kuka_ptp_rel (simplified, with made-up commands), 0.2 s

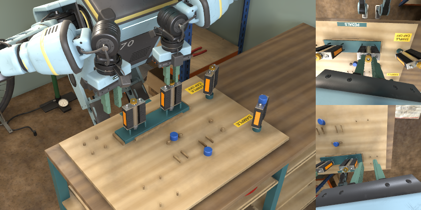R joints 142 61 -90 113 109 -103 46, 438 -301 1058, 0 0 -100, 14 -99 0, 28. L joints 145 7 -99 105 114 -79 83, 377 -43 997, 0 0 -100, 19 98 0, 20. Torso joints 380. Base. Camera 1187 -723 1762, -61 47 -64, 61 79 0

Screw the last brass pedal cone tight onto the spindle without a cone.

R: PTP_REL {A1 0.19, A2 -0.04, A3 0.09, A4 -0.05, A5 0.12, A6 -0.14, A7 0.03}
L: PTP_REL {A1 -2.55, A2 0.36, A3 2.69, A4 -0.10, A5 -1.92, A6 -2.80, A7 -23.22}
L: GRIP(0.0)
SET_torso({t1 -1.2})
